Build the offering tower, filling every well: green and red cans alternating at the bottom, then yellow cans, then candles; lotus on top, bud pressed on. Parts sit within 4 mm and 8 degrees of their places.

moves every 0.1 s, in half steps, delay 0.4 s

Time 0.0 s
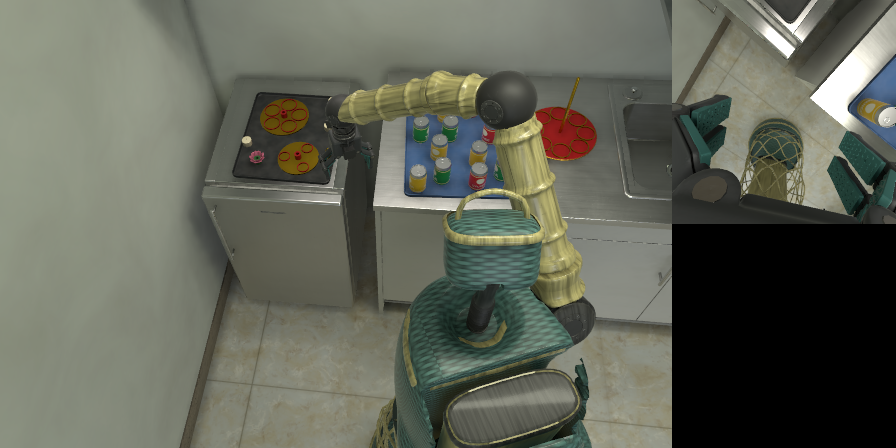C557 R479842521500600500597500526112e563722462

hold
B500500502
B500500506
B499500512
B499500518
B499500524
R497500499 B498500531
B498500537
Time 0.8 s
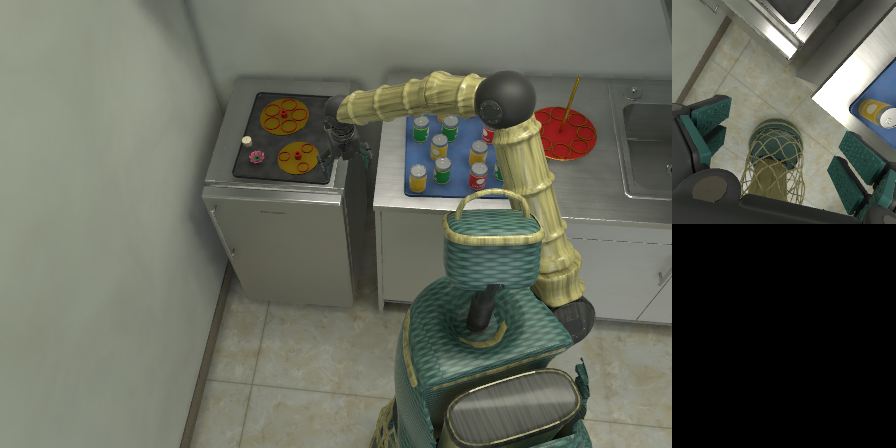C557 R477842520500600500596500527112e562722462

B498500542
B497500546
R499500498 B496500552
B497500557
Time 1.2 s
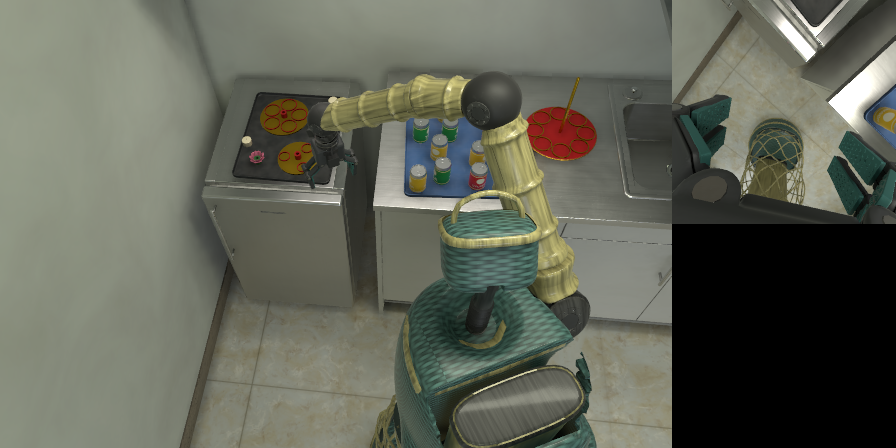C557 R465842513500600500594500534112e556722462

B497500562
B496500565
R499500498 B496500569
B496500573
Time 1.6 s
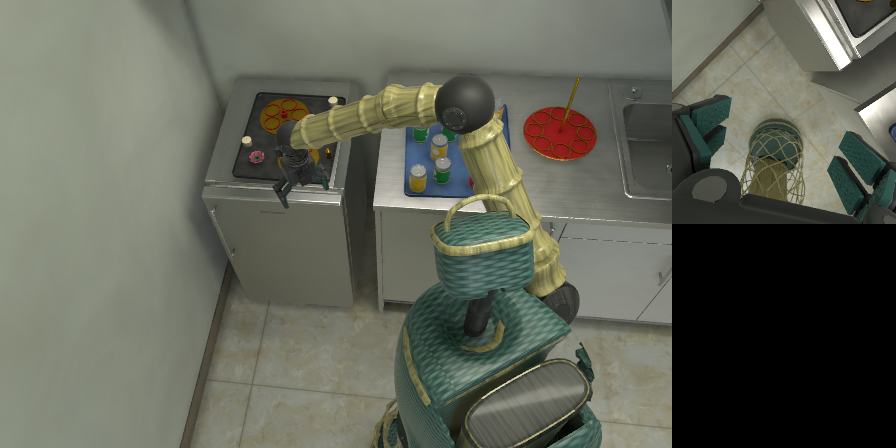C557 R445842498500600500588500548112e543722461

B495500576
B495500579
B495500581
B495500583
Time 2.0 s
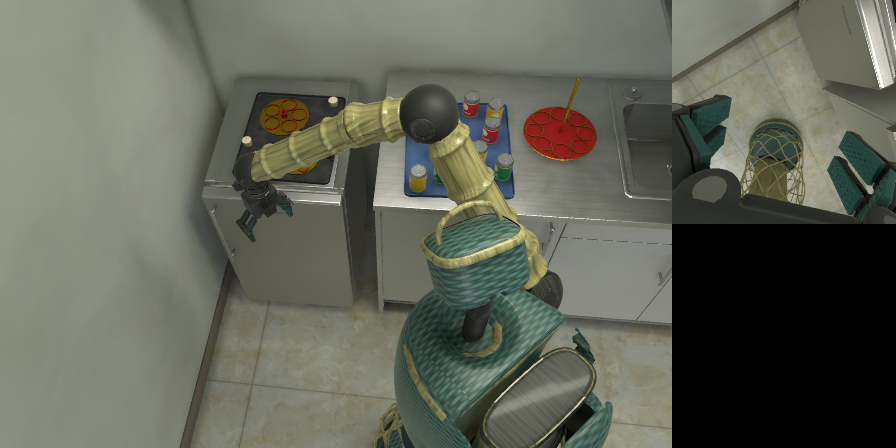C557 R421842472500600500577500564112e525722456

B495500584
B495500586
B495500586
B495500586
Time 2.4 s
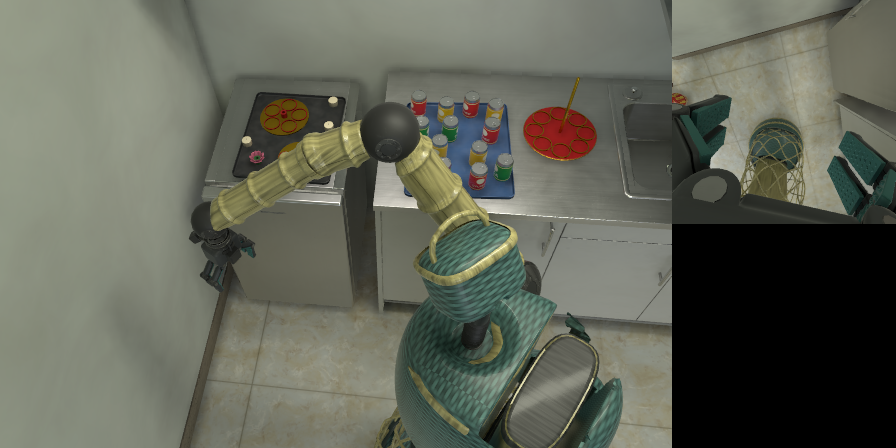C557 R400842437500600500559500581112e505722446

B495500586
B495500585
B495500585
B495500583
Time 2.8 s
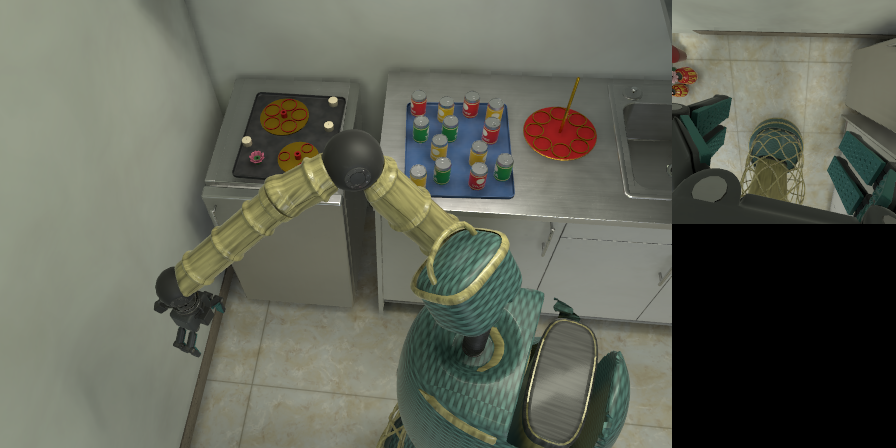C557 R388842394500600500537500593112e487722430

B495500581
B495500578
B495500575
B495500572
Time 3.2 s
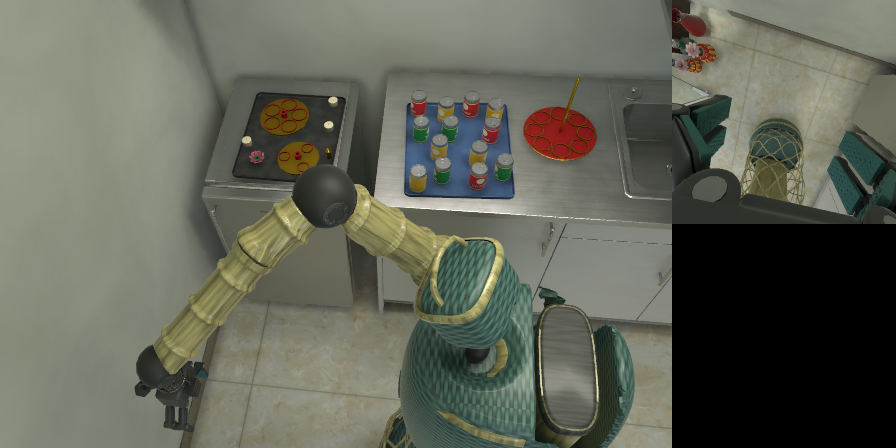C557 R387842350500600500512500599112e474722410

B496500568
B496500564
B496500560
B497500554
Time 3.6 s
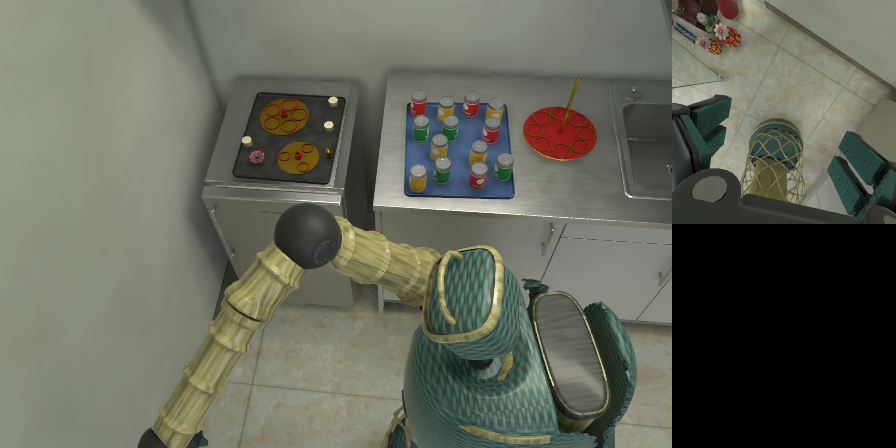C557 R396842312500600500489500599112e467722389

B497500550
R498500501 B497500545
B497500539
B498500533
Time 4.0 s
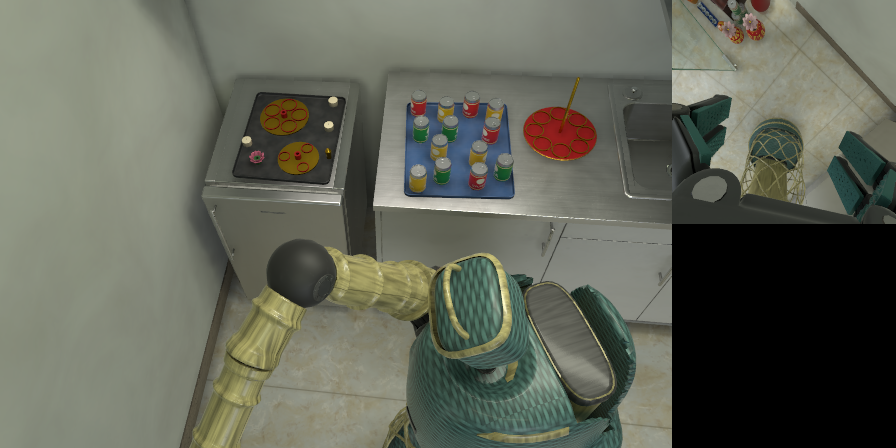C557 R409842282500600500470500595112e464722371

R499500503 B498500527
B499500522
B499500516
R499498503 B499500509
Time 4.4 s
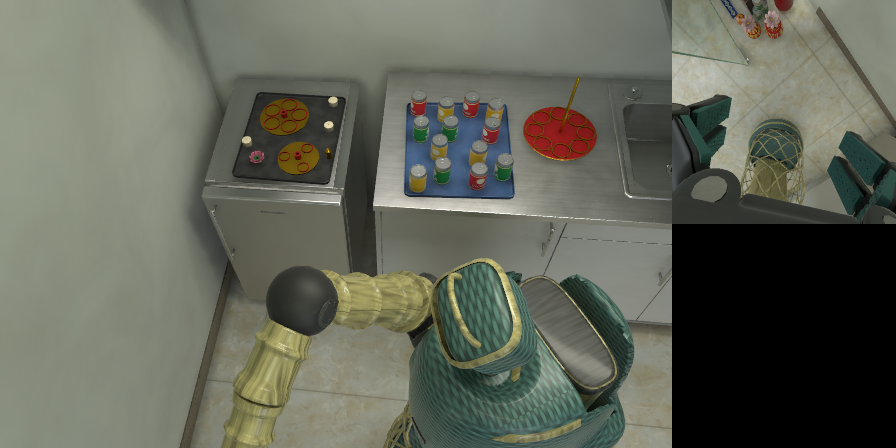C557 R420842265500600500459500591112e465722358

hold
B501500497
B504500492
R499502498 B506500487
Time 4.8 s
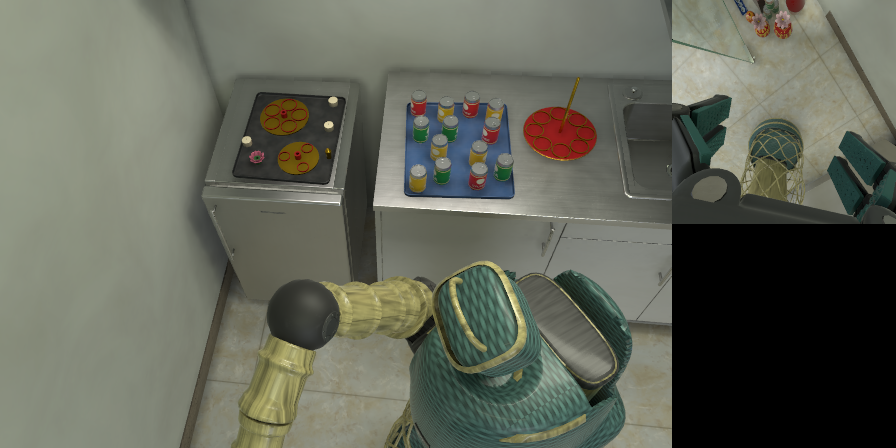C557 R428842256500600500453500588112e466722352

B508500481
B510500476
R499498503 B512500472
B514500467
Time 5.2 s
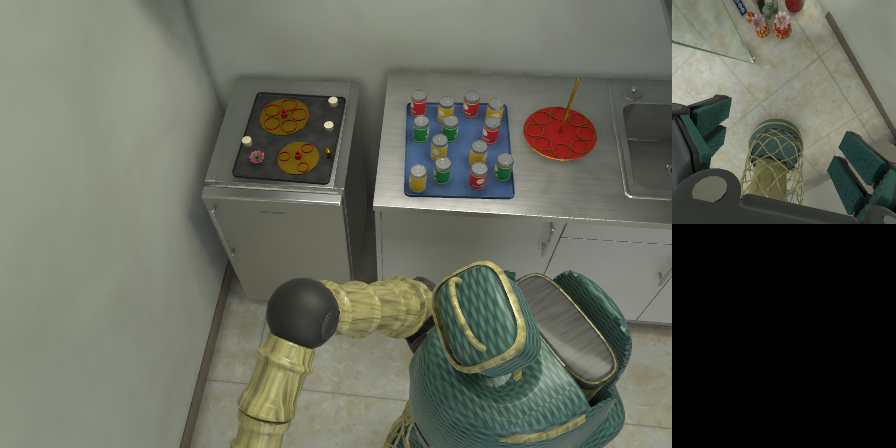C557 R426842257500600500454500589112e465722352

B517500462
B519499457
B521499453
R499500503 B523499450
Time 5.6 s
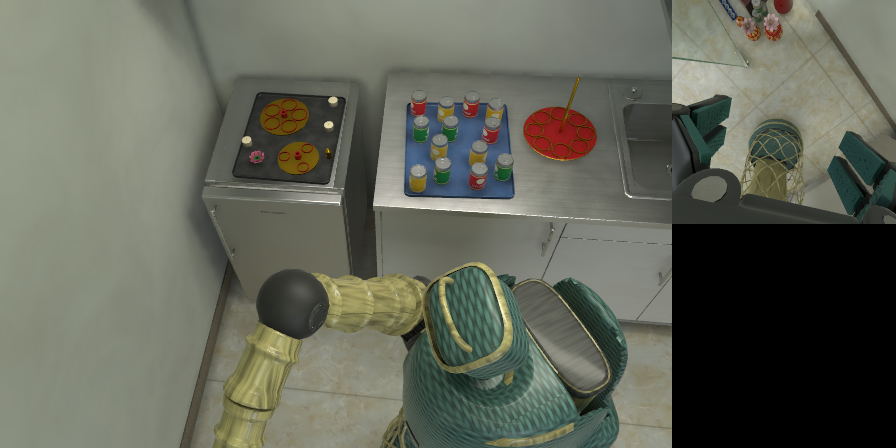C557 R414842265500600500460500592112e461722357

B524499445
B526499441
B528498437
B530498433
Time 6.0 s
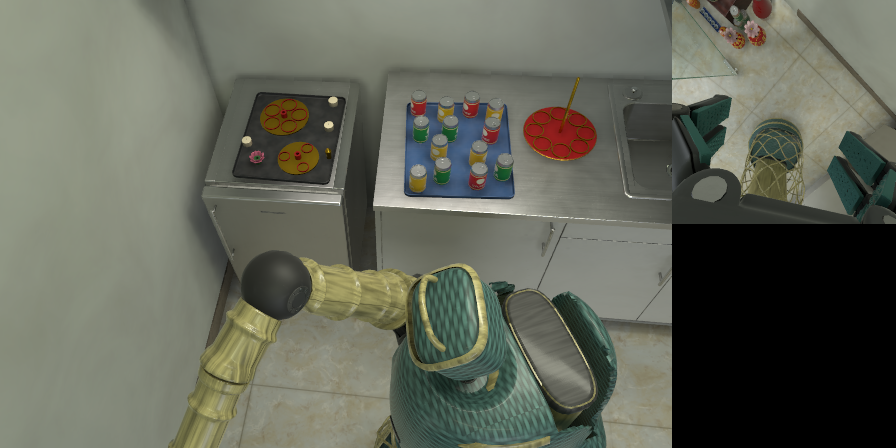C557 R396842282500600500472500596112e454722366

R499500503 B531498432
B532498428
B534497424
B535497422
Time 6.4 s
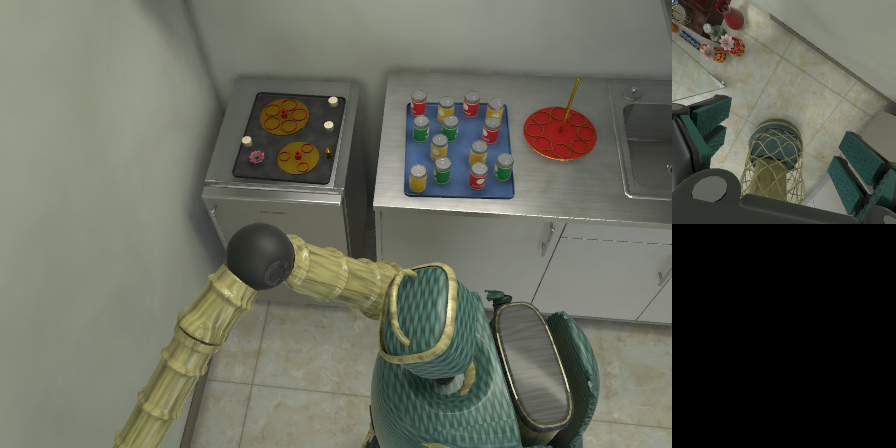C557 R376842304500600500488500599112e446722380

R499500503 B536497421
B537497420
B537497418
B538497416
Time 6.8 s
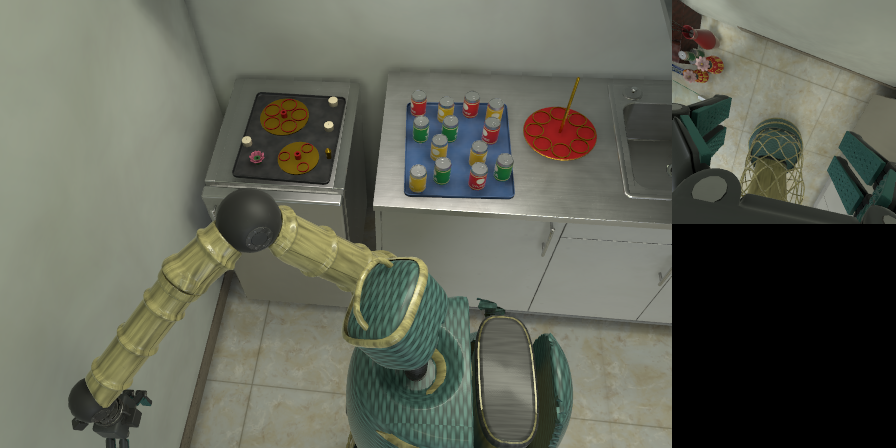C557 R353842346500600500512500599112e440722399

B539496415
B539496414
B539496416
B540496416
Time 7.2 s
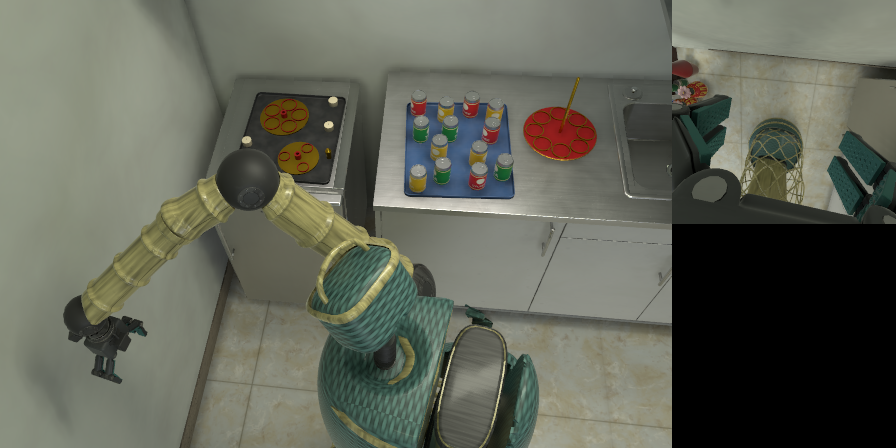C557 R341842391500600500536500593112e438722422

B539496416
B539496415
B539496416
B538497417
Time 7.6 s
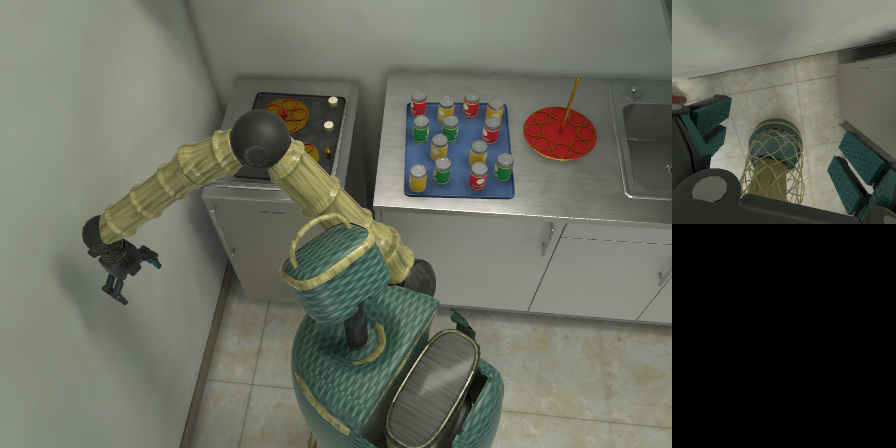C557 R341842442500600500559500581112e443722446

B538497418
B537497418
B536497420
B535497422
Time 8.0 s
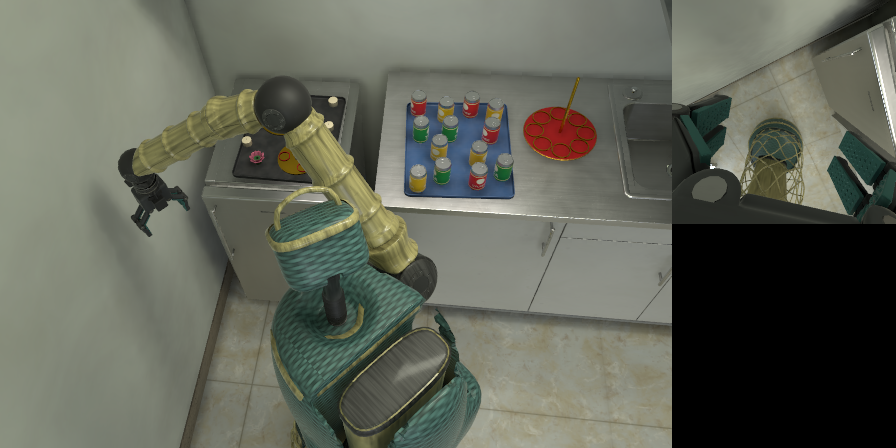C557 R353842491500600500578500563112e453722468

B535497423
B534497427
B532497431
B531497433
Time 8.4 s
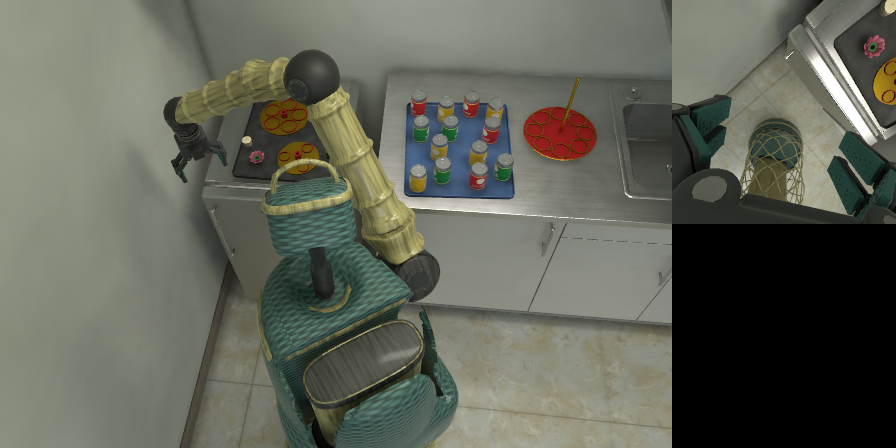C557 R376842532500600500591500542112e467722486

B529497437
B527497440
B526498445
B525498450
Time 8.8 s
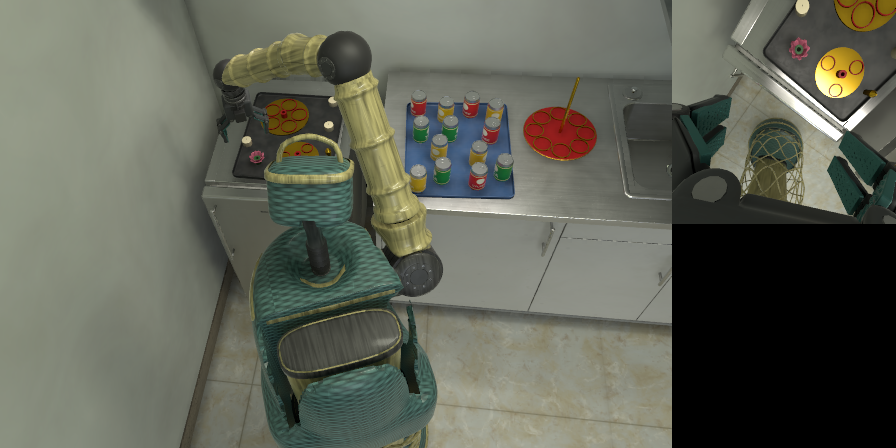C557 R405842564500600499598500520112e485722499

R497500499 B523498453
R497500499 B520498457
B518498462
B516498466
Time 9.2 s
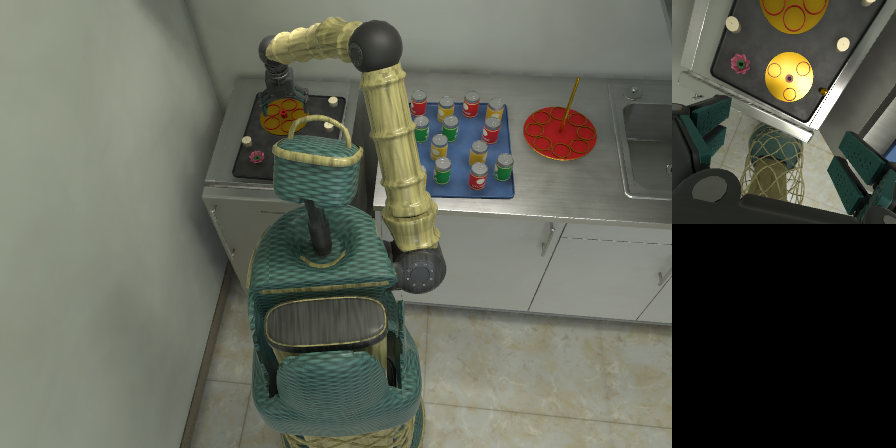C557 R435842584500600500600500502112e501722506

B514499471
B512499475
B510499478
R497498499 B508499482
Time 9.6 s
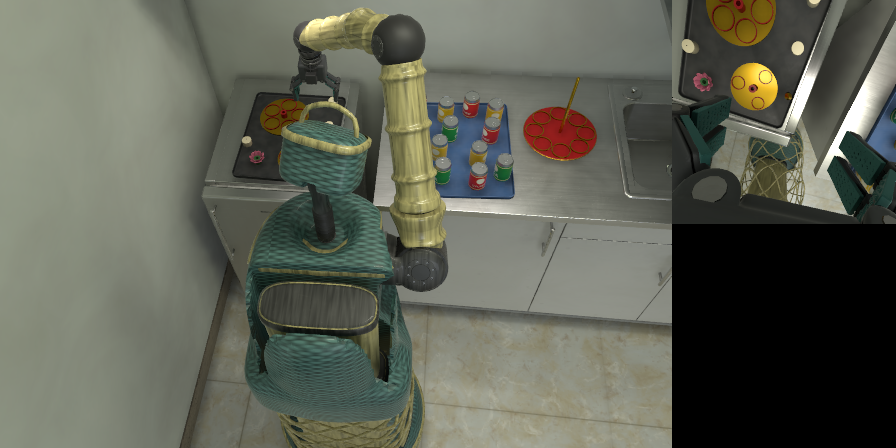C557 R458842596500600500599500488112e513722510

B506499487
R497500499 B504499492
B501499495
hold
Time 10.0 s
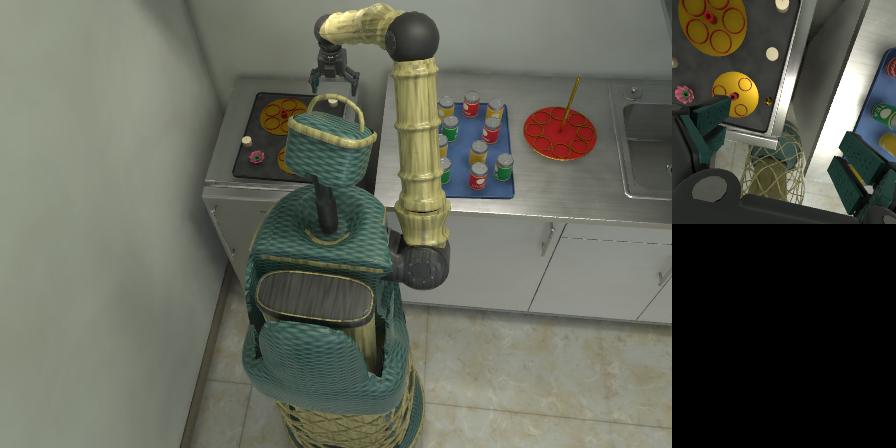C557 R471842601500600500598500481112e521722511

hold
hold
hold
hold
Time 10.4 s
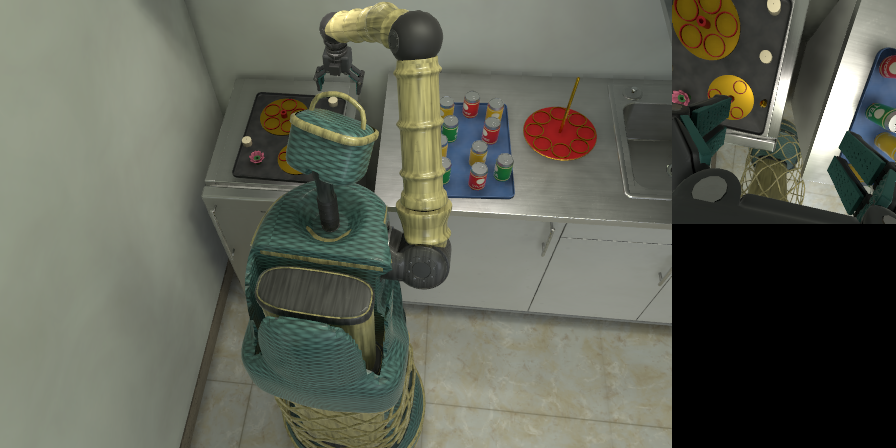C557 R474842603500600500598500479112e523722512

hold
R524504498 B500500500
R553510496
R579516493500502500500
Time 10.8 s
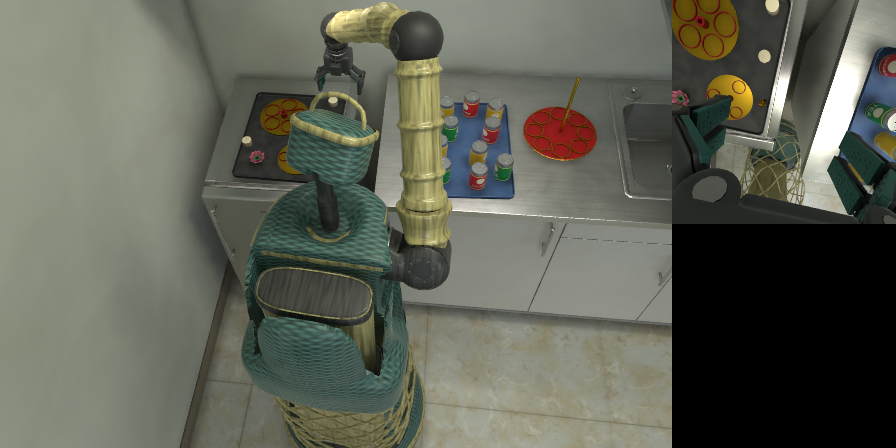C557 R475842602500600500598500479112e523722511

R594518492500504500500
R601520492500506500500
R603520491500508500500e561500491
R603520491500508500500e560500490
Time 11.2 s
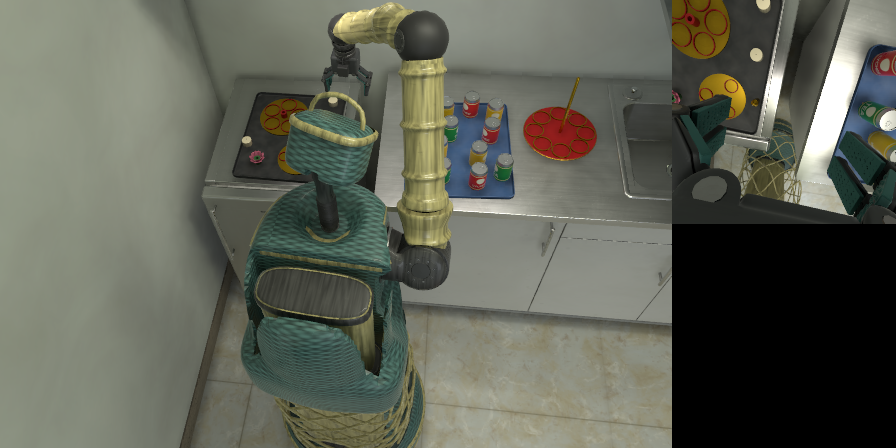C557 R482843602500600500598500479112e526721511

R603520491500508500460e556502490
R603520491499508498500e552502490
R603520491499508498500e552504490
R601520492501508497500e552506490
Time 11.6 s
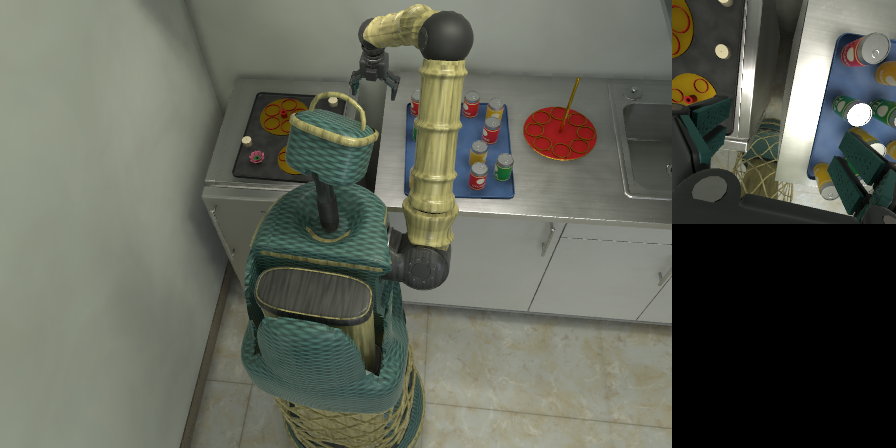C557 R504848600499600500597501474112e539721508

R601520492501508497500e549506489
R603520491499508498500
R603520491500510500500
R603520491500508500500
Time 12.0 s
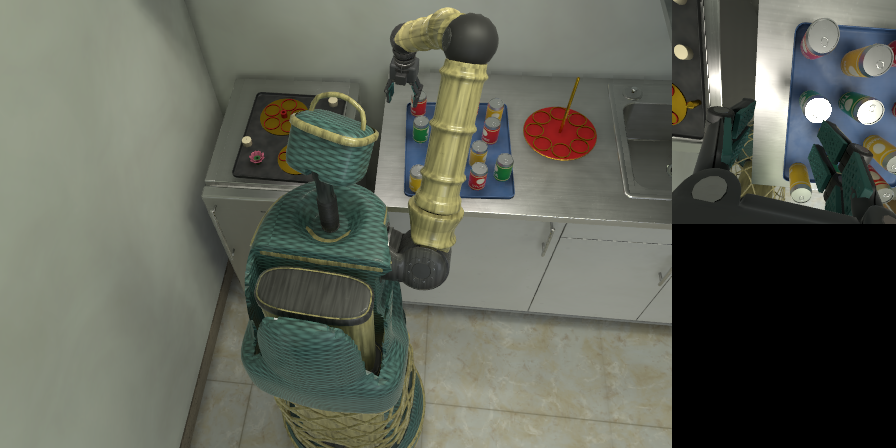C557 R526852598499600500595501468072e551721506

R603520491501508497500
R601520492501508497500e550516491
R599520493499508498500
R601520492500508500500
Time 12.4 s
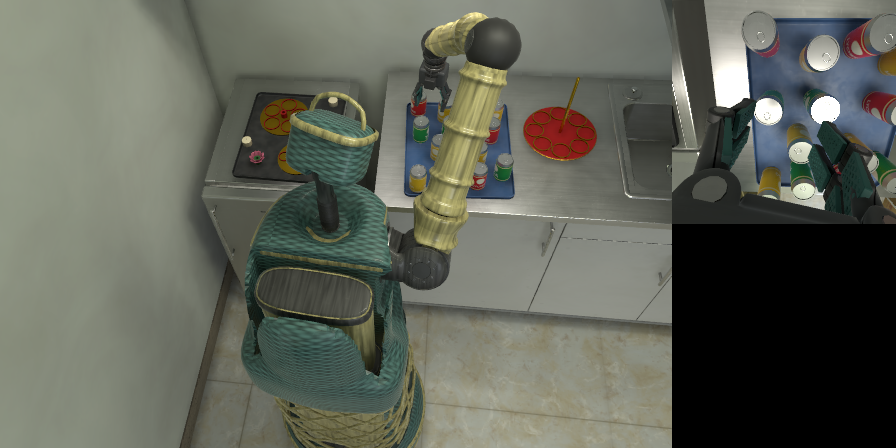C557 R549857596499600500593501462072e563723504

R603520491502508499500
R603520491501508497500
R596518493e551524493
R581516494499502498500
